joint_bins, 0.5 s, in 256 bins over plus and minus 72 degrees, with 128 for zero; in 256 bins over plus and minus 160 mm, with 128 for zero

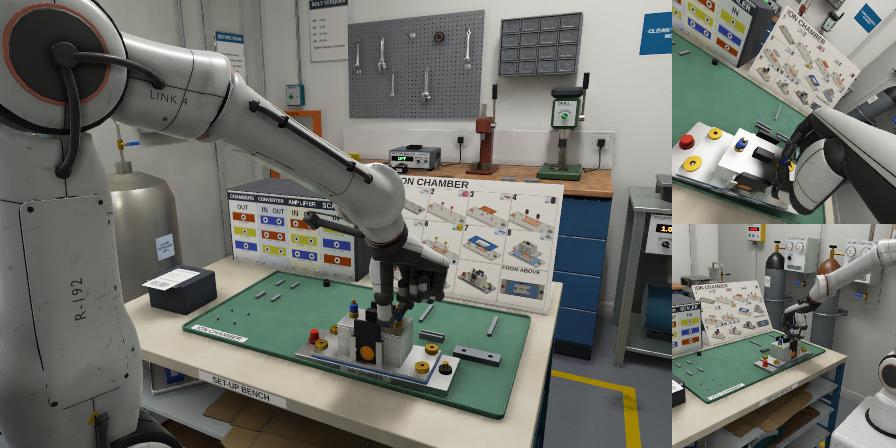R joints 19 -5 124 4 28 -23, 563 -129 98, 0 0 -100, 98 -20 0, 1, tips 24 50 154, 26 82 156, 9 63 93, -14 59 83, -31 58 75. Torso joints 439. Base. Camera -169 -343 491, 88 40 -27, 40 -91 -3

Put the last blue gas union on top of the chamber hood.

128 128 128 128 128 128 11 128 124 129 128 132 128 128 128 128 128 128 128 127 127 128 128 128 128 128
